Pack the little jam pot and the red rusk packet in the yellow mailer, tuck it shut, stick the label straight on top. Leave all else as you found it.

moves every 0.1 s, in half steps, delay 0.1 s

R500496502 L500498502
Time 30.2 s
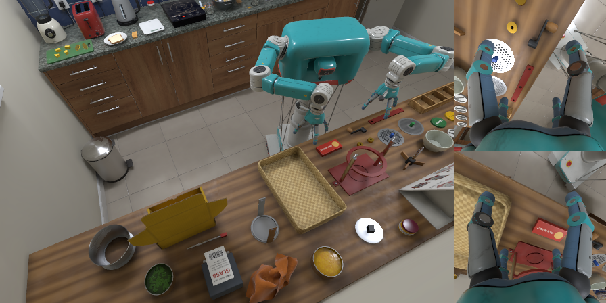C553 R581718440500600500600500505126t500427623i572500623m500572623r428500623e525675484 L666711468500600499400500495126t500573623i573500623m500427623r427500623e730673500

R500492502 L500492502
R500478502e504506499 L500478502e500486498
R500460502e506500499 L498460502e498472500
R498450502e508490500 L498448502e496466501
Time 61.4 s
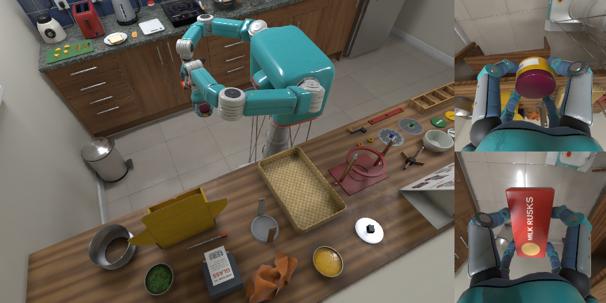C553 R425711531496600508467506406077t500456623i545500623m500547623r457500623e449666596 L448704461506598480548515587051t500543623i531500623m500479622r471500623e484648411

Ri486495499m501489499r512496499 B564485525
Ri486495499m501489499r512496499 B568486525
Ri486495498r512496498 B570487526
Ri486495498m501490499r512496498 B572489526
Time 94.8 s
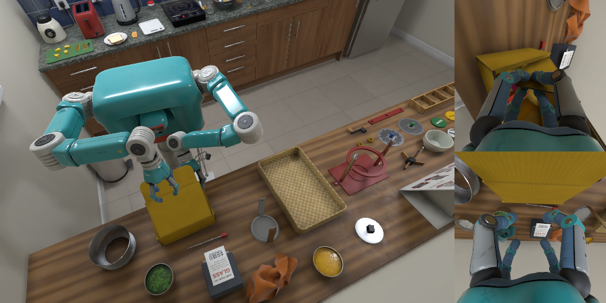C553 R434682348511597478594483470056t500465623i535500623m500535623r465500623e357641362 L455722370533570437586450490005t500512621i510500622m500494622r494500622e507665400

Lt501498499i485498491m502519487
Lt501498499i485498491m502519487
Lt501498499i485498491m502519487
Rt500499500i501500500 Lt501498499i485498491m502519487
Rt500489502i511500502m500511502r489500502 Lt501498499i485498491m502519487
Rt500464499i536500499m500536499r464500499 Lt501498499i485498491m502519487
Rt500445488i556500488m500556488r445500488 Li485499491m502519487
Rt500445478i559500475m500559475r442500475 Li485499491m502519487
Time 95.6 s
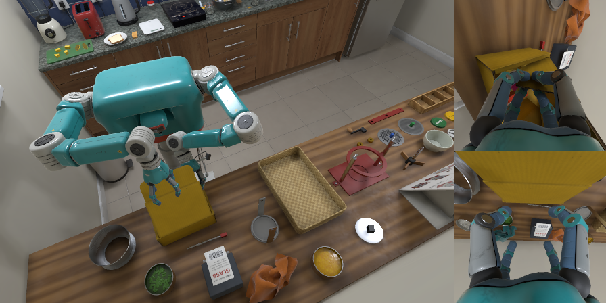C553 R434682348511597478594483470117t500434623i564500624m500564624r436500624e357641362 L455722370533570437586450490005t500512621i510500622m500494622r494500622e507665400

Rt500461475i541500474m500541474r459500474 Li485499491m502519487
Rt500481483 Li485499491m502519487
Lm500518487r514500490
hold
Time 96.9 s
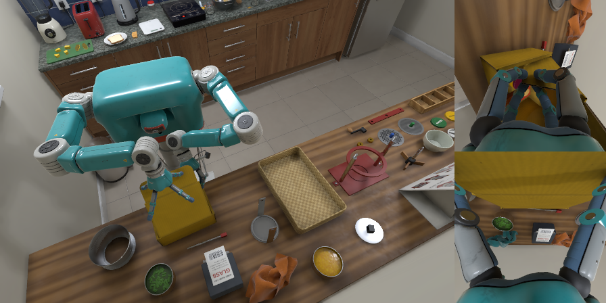C553 R434693347510597478593483467126t500396600i602500602m500602603r398500603e357647361 L454721374532573440586451486022t500520621i518500623m500484622r484500623e507665400

R499500504i504500495 L483484536529506512500t500500501i505500500
R499500504i504500495 L485486534531504512500i501500500
R497500505i504500495 L488486531529506512500i498500500r500500501
R497500505i504500495 L495488526525506511500
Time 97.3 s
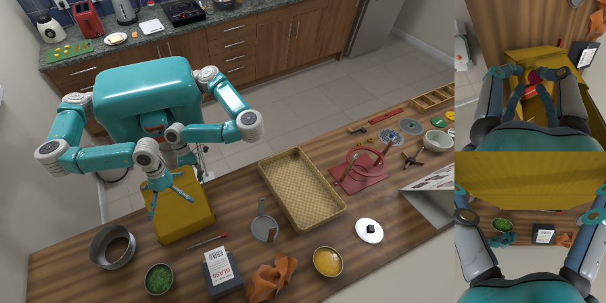C553 R434694347510597478593483467126t500396600i604500600m500602603r398500603e356647361 L450718381523587457589463472030t500521623i524500623m500478623r478500623e510663402

R499500504 L512492520518506506500i498500501
R499500504 L530492516511504502500
R499500506i505500493 L558490524507496505500e561484546
L582488529506486511500r500500499
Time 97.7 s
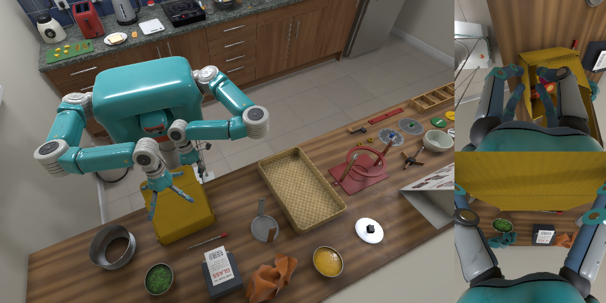C553 R434694347510597478593483467126t500396600i604500600m500602603r398500603e356648361 L454717386518593467589470465030t500521623i522500623m500478623r478500624e519661408

R499498506498500500500 L592486517506486519500
R499498506498500498500 L589488495503492526500
R495502507 L577492469500500531500
R494508511498500498500i505500493 L565492449497506535500
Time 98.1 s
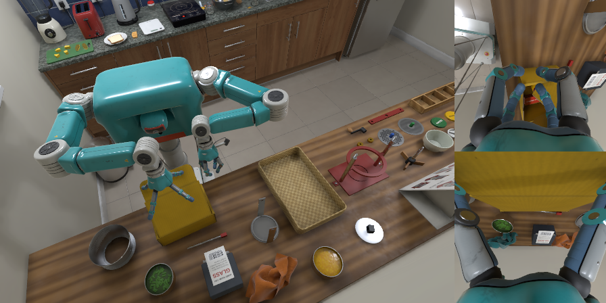C553 R433695349510597477593482467126t500396600i605500599m500602603r398500603e356648360 L475715386502596471595490471030t500521623i522500624m500478623r478500623e539659432

R491516516496500499500i502500497e491500498 L554492439493508536500e536496574
R489522523496500499500i502500498 L545494433493508536500e521500551
R487528527495500497500t500499498 L519498424493508536500
R486538530493500497500 L490500414493508536500
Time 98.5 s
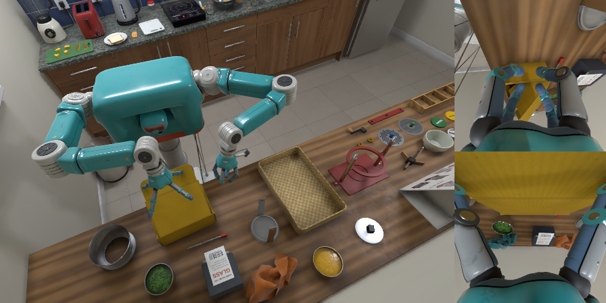C553 R431700353512596474592480467126t500396600i604500601m500602603r398500603e353649359 L483714371474591469593515465030t500521623i522500623m500478623r478500623e544660442

R484544530491500498500i503500496 L468502407493508536500
R484550532493500495500t500498497i503500496 L455504405493508534500
R487552527493500495500t500497496i503500496 L449506407493508534500
R489552523491500496500 L446508411495506532500
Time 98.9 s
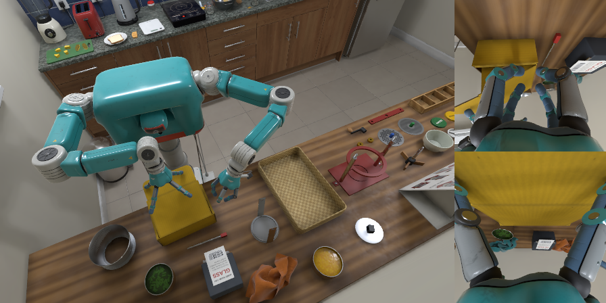C553 R429709358514594470592476468126t500397601i604500600m500602603r398500603e351655358 L475715352451581468585535459030t500521623i522500623m500478623r478500623e538671430

R492548520493500497500t500497496i502500498 L442522431495504526500
R495542515493500497500t500497496e503518497 L439534452496504517500
R496536511i502500497 L443538471496502511500
R495526507496500499500t500499499i503500496 L454536485
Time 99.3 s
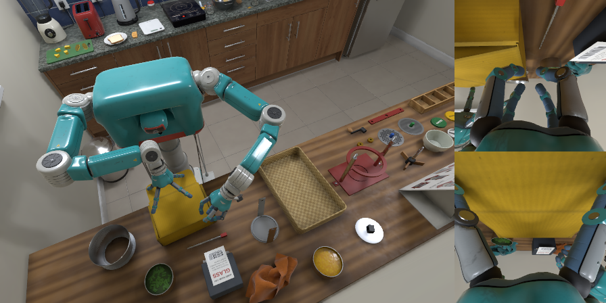C553 R427720362516592465591473469126t500395599i604500601m500602603r398500603e352659358 L462721338436570468575548455030t500521623i522500623m500478623r478500623e528682419

R497514505t500500499i503500496 L470528494
Rt500500499 L485516499500500500500
R500498502t500500499i503500496 L495506503
Rt500498498 Li502500500
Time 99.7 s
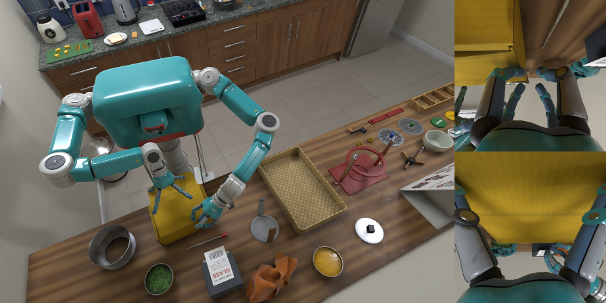C553 R427723362516592464591472469126t500397601i604500600m500602603r398500603e352660358 L457726336436569468575549455030t500521623i519500623m500478623r478500623e526684417

Rt500497496i501500498
R500498500500500498500t500497496i501500499 Li505500501
Rt500499498
R498500502498500498500t500500499i501500498 Li506500502
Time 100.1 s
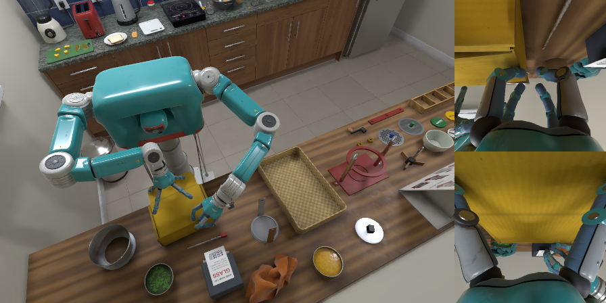C553 R427723362516592464591472470126t500395599i604500600m500602603r398500602e351661358 L457726337436570468575549455030t500521623i518500622m500478623r478500623e526684417

R499512504493498497500 L499504504i507500502
R497526505489498494500 L497506507500498500500
R497528505484500493500t500497496 Li508500502
R499526504482500494500t500496495
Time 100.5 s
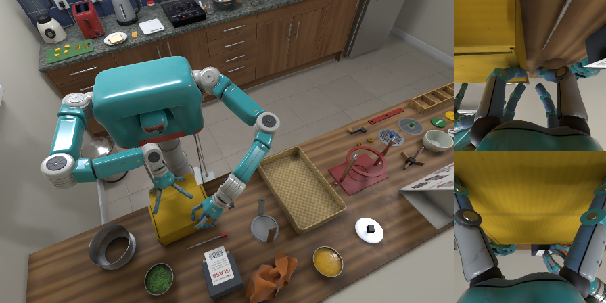C553 R427727363519589458590468472126t500398602i603500601m500602602r398500602e352663358 L457726337436570467575549456030t500521623i518500622m500478623r478500623e526684418

R497526505482500492500 Li509500503
R495530507484500491500t500497495i503500496 Li510500503
R496532509484500493500t500498497 Li511500503
R496534509484500493500
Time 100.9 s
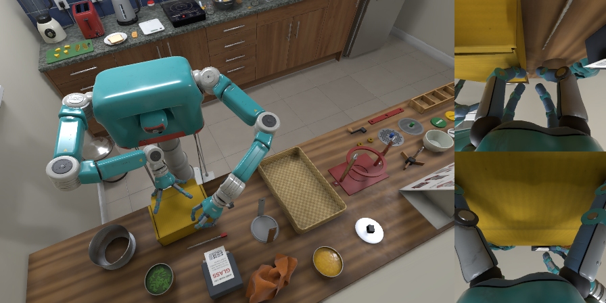C553 R427732363524583449588460476126t500395599i604500600m500602602r398500602e353668359 L457726337436570467575548456030t500521623i518500622m500478623r478500623e526684418

R494534511484500493500 Li512500503
R494532509486500493500 Li513500503
R497520505489500496500e509514504
Li514500504
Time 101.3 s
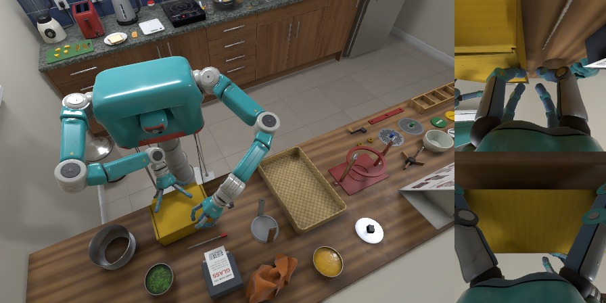C553 R426739366527577442587454480126t500395599i605500599m500602602r398500602e355674360 L457726337436570467575548456030t500521623i519500622m500478623r478500623e526684418

R502498498498500498500i502500497 Li514500504
Li515500504
R503496495
R506496489500500500500
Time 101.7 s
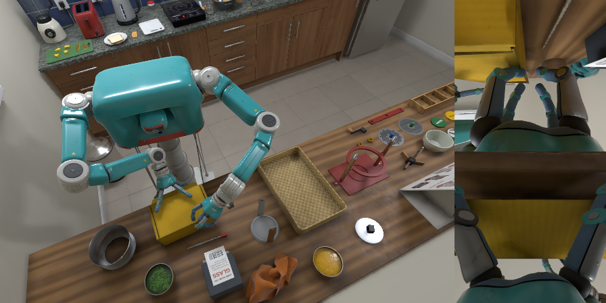C553 R426739366527576441587454481126t500395599i605500599m500602602r398500602e355673360 L457726337436569467575548456030t500521623i519500622m500478623r478500623e526684418

R510492481 L499504506500502500500i516500504
R512478479498502498500 L499504504502502502500
R510464479493502497500t500498498i503500497 L499504504505500503500i517500504
R510456479 L501506504509500504500
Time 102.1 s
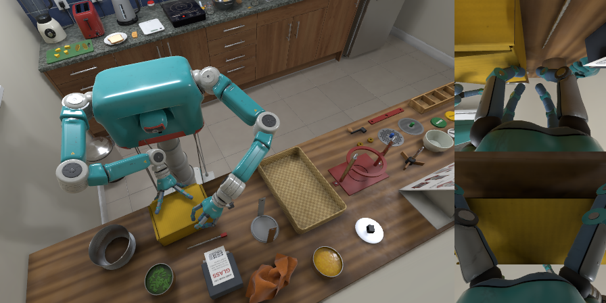C553 R427736363527575440587454481126t500395599i604500600m500602602r398500602e355671359 L457725336435569468575550456030t500521623i521500623m500478623r478500623e525684417

R510454479 L500506502513500505500
R511452477502500500500i504500494 L500506500515500505500i516500503
R515452472506500501500 L502504500516502507500
R514452470509502504500i504500495e498460498 L502506500516502507500
